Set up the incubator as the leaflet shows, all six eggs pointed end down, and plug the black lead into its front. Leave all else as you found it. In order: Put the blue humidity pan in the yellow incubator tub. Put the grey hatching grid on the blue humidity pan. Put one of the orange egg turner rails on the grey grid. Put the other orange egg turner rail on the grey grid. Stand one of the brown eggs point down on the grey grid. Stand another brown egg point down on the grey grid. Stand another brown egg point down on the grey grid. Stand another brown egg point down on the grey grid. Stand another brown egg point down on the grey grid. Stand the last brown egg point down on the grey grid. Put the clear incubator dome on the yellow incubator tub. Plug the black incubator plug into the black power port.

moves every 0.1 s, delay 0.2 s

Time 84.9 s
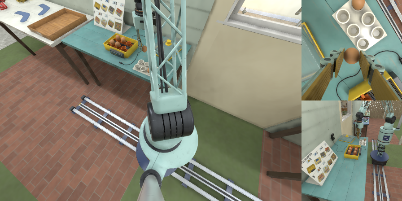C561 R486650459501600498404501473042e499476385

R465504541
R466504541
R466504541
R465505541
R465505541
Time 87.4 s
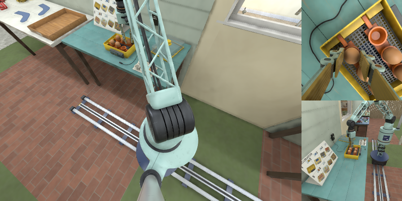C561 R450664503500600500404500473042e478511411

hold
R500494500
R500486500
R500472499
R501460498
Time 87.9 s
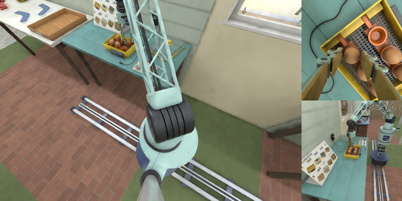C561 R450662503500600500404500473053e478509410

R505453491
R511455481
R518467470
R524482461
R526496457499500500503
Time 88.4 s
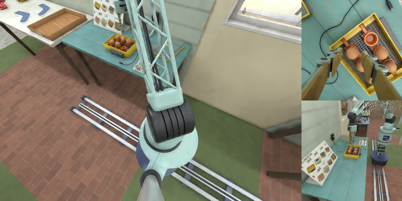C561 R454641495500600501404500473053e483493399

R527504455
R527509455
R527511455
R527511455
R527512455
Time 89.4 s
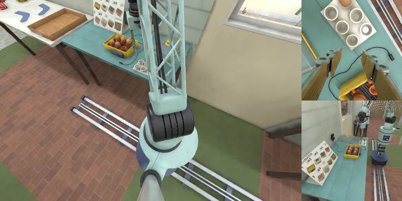C561 R482649448499600502404500473056e498470378

R526514456
R526514457
R526514457
R522514463
R516512474
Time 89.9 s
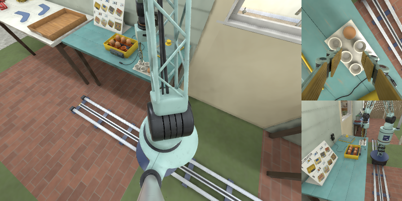C561 R496657424499600502404500472056e504465373

R508508486
R503504494
hold
hold
hold
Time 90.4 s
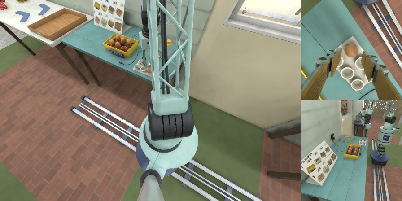C561 R501660417500600501404500472056e507466374

R500508501
R501516501
R500523501
R500523500
R500521500
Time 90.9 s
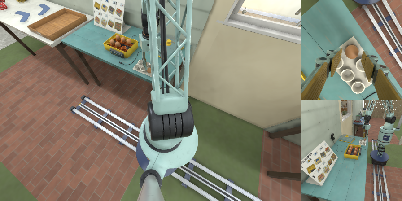C561 R501666417500600500404500472056e506470379

R501517500
R500510500
hold
hold
R500500499500500500484
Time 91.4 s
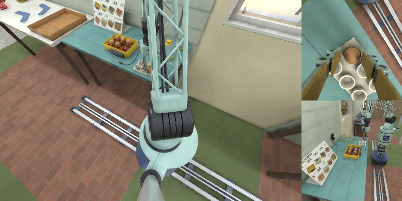C561 R501674417500600500404500472056e505475386

hold
R500500500
hold
R500500500500500500496
hold
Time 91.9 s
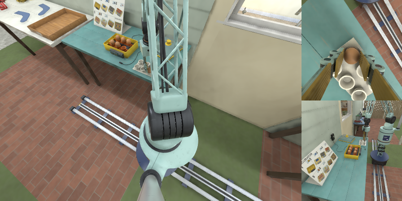C561 R501674417500600500404500472042e505475386

hold
R500489500
R499476501
R496461503
R491455510
R480463522
R469478533
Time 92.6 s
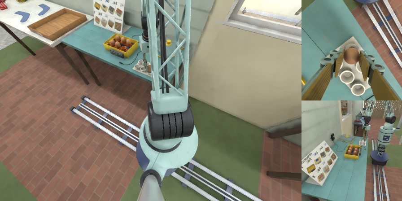C561 R500662418500600501404500472042e505466373

R463493541
R461498542
R460500544
R460500543
R460501542
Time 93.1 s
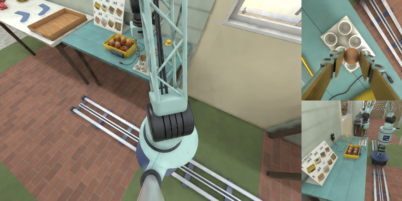C561 R483653436502600498404501472042e495470377

R460501542502501502500
R461501542
R461501542
R461502543
R461502543
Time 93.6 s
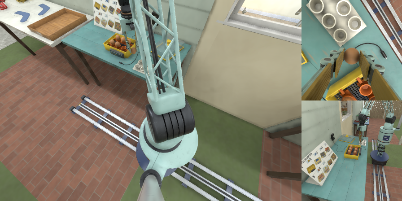C561 R462653459501600498404501473042e484481387

R461503542
R463505539
R470507531
R480508522
R491505511
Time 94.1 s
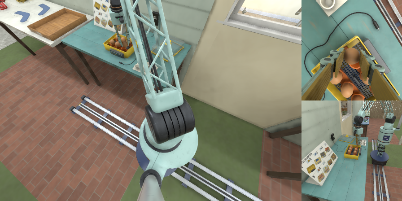C561 R442654480501600498404501473042e473496398

hold
R500500499
hold
R500501500
R500506500
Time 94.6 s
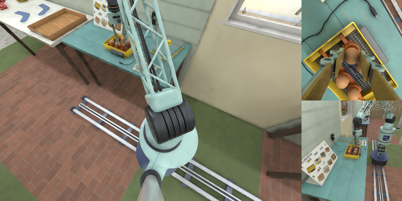C561 R439656484500600500404500473042e472497399

R500511499
R500515499500501500500
R501515499
R500513500
R500510501
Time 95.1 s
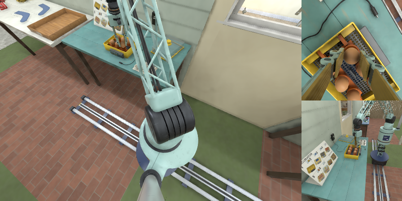C561 R439661484500600500404500474042e471500401

R500505500
hold
hold
R500501500
hold
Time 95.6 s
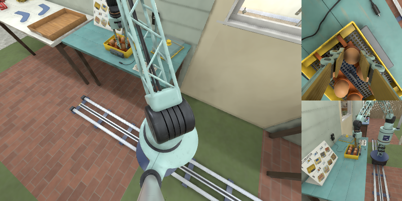C561 R439665484500600500404500474042e471501402

hold
R500501500500500500511
hold
hold
hold
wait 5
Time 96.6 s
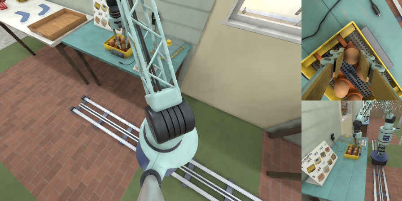C561 R439665484500600500404500474050e471501402

hold
R500494500
R500485500
R501471500
R502457501500499500500
R510451501500497500500
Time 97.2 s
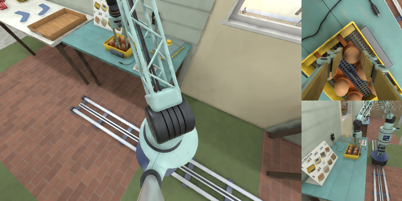C561 R439661484500600500404500474053e472498400

R523456502500493500500
R538471504499489500500
R548487506499487500500
R554499506499485499507
R556503506499485499500
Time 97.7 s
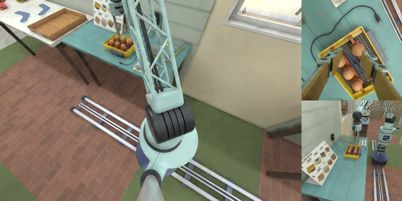C561 R450640485499600501408500462053e483487393

R555502506499485499500
R555502506500484499500
R555502505500484499500
R556502505500485498500
R555503507500485498500
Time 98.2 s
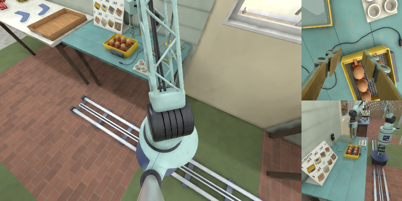C561 R480641488499600500422499437060e499485396

R554502506500485499500
R555502506500485499500
R555503506500485498500
R554503506501485498500
R555504506501485498500
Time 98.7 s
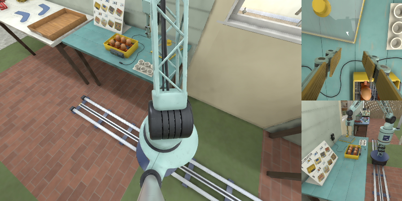C561 R509642491499600500443499418060e515486398

R555504505500485499500
R553505506500485499500
R546506505501487499500
R534507503501491498500
R519507502500495498500
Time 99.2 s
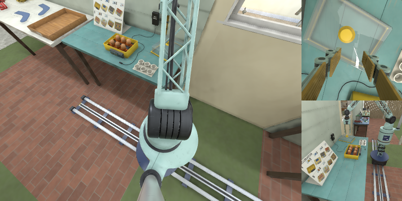C561 R538644494499600500469499405060e531490401

R507504501
hold
hold
hold
R500508501
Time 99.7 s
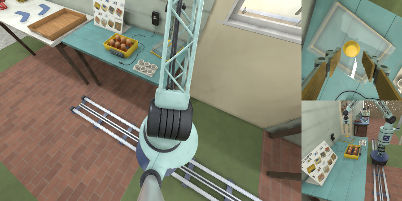C561 R545646495500600500476500403060e534491402

R500517501
R500526501
R500527499
R500525499
R500520500501500500500
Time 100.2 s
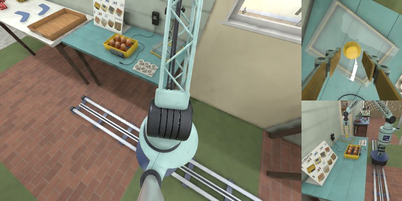C561 R545654495500600499475499403060e534496406

R500511500
hold
hold
R500499500500500500472
R500500500
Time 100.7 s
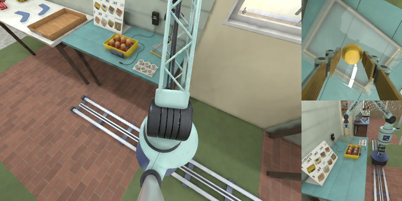C561 R545661495500600500475500403060e534498408

hold
hold
hold
hold
hold
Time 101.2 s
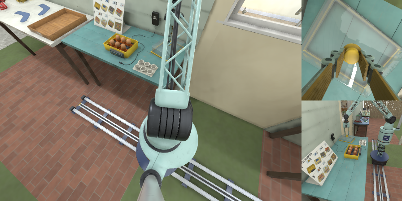C561 R545661495500600500475500403039e534498408

hold
R499489500500500500490
R497477500500501500500
R490461500500503500500
R481454502500506500500
R466458502500511500500
R454469502500515500500
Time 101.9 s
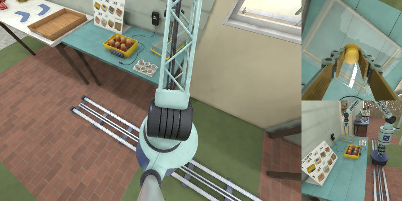C561 R543650495500600500472500404039e531491402

R447479503499517500500
R445481503499517500500
R446482504500517501500
R446482503501517501500
R446482502500517501500
